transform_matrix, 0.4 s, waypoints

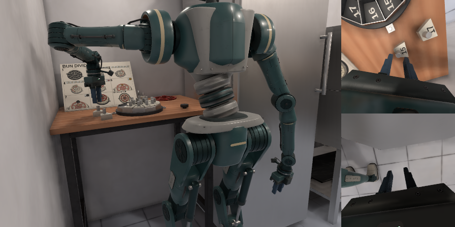R 77 -428 442, 24 2 -97, 7 -100 0, 30. L 448 406 958, 0 0 -100, -80 60 0, 30. Base. Camera -743 468 1131, 91 -35 -22, -36 -93 -4
right matrix: 0.967 0.070 0.243 0.077 0.067 -0.998 0.020 -0.428 0.244 -0.003 -0.970 0.442; gripper: 0.030
left matrix: -0.602 -0.799 -0.002 0.448 -0.799 0.602 -0.002 0.406 0.002 0.000 -1.000 0.958; gripper: 0.030
base: 0.000 0.000 0.000

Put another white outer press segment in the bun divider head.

left matrix: -0.604 -0.797 0.005 0.447 -0.797 0.604 0.002 0.405 -0.005 -0.002 -1.000 0.925
